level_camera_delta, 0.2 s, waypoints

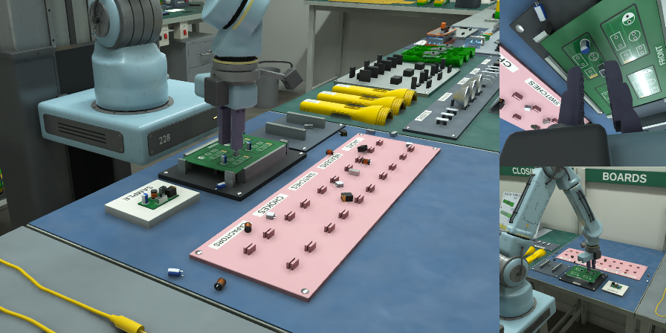R -22 263 736, -2 100 -2, -61 1 79, 19. Base. Camera 319, 0 38 92, 100 0 0

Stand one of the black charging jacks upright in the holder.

R535494530501514499500
